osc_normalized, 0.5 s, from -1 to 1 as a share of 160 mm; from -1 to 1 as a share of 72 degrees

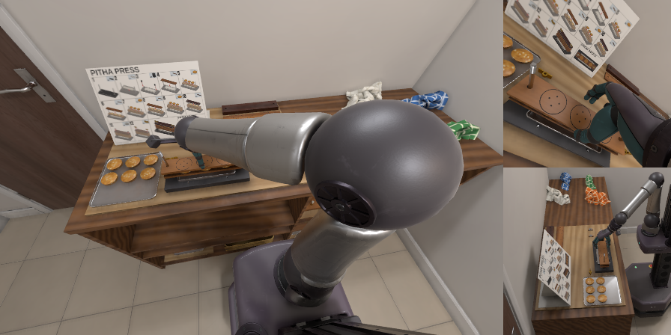R 453 239 118, 1 3 -100, 100 0 1, 66, tips 15 7 124, 24 87 125, 6 88 126, -10 41 64, -22 39 58. Base. Camera 15 142 599, 60 -11 -79, -17 -98 0

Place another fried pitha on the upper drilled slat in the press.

[0.052, 0.581, 0.320, -0.008, 0.000, 0.122, -0.27, 0.001, -0.013, 0.000, 0.000, -0.011, 0.000, 0.000, -0.011, 0.002, 0.000, 0.000, 0.000, 0.000, 0.000, 0.000, 0.000, 0.000, 0.000]
